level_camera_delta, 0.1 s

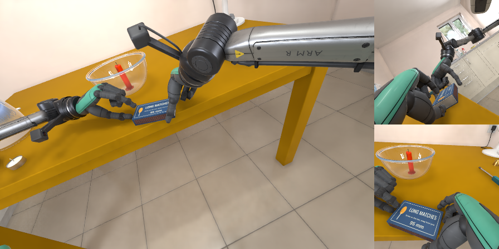R -103 225 336, -55 84 0, -2 -1 100, 56, tips 15 -2 124, 15 96 125, 6 43 74, -10 40 66, -22 39 59. L -214 211 332, 79 62 1, -62 79 -2, 14, tips 15 -26 124, 15 -68 126, 6 -43 74, -10 -40 66, -22 -39 60. Camera 993, -16 66 73, 97 24 0

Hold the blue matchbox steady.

R501499500t500500499i500500500m500500501r500500500l500500500 L500500500t500500500i500500500m500500500r500500499l500500500
